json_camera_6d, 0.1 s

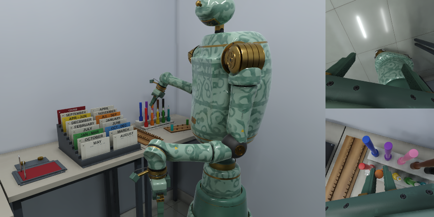R -75 -31 1705, -47 81 35, 32 -22 92, 17. L -18 353 896, 1 97 23, -18 -22 96, 110. Base. Camera 1321, -1 -97 -23
{"right": {"position": [-0.075, -0.031, 1.705], "rotation": [-0.825, -0.543, 0.157, 0.317, -0.216, 0.923], "gripper": 0.017}, "left": {"position": [-0.018, 0.353, 0.896], "rotation": [-0.984, 0.049, -0.172, -0.179, -0.221, 0.959], "gripper": 0.110}, "base": [0.000, 0.000, 0.000]}

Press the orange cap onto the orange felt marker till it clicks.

{"right": {"position": [-0.077, -0.031, 1.705], "rotation": [-0.824, -0.545, 0.156, 0.318, -0.216, 0.923], "gripper": 0.000}, "left": {"position": [-0.018, 0.353, 0.896], "rotation": [-0.984, 0.049, -0.172, -0.179, -0.221, 0.959], "gripper": 0.110}, "base": [0.000, 0.000, 0.000]}
